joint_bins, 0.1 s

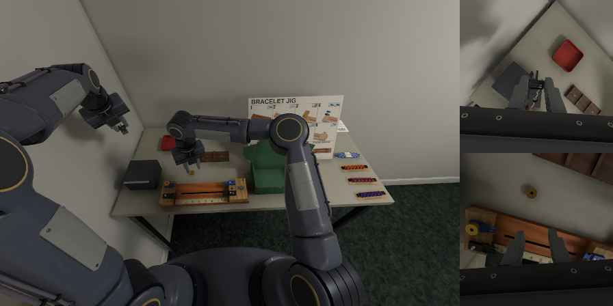R joints -14 69 52 71 -61 84 -131, 465 123 110, -1 0 -100, 38 -92 0, 34. L joints -33 18 -49 84 -8 56 -154, 532 351 285, 37 12 -92, 59 -80 14, 23. Torso joints 530. Base. Head -3 50. Camera 50 -3 689, 64 -3 -77, -5 -100 0

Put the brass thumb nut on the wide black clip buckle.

126 137 132 114 121 132 91 79 128 128 128 128 128 128 128 0 128 128 128 128 128 128
